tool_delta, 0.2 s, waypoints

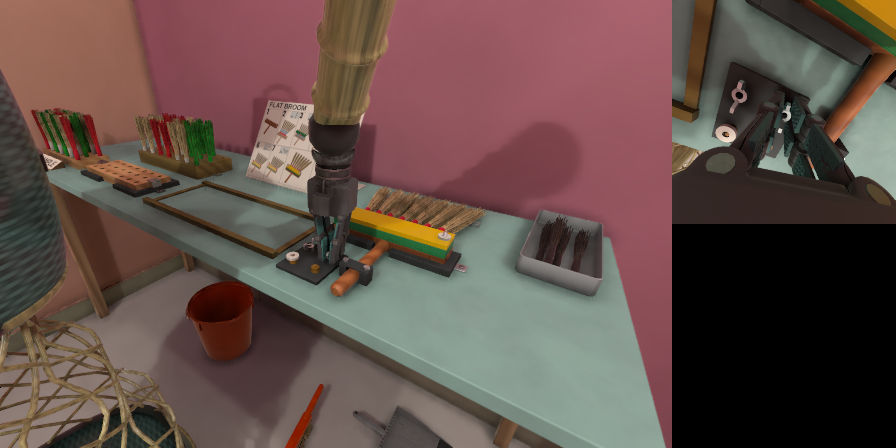R -2 324 534, 0 100 0, 91 0 -42, 12. Base. Camera 355, 1 45 89, 100 -2 0

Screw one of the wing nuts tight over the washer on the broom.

R503503479500500491488 B500500500
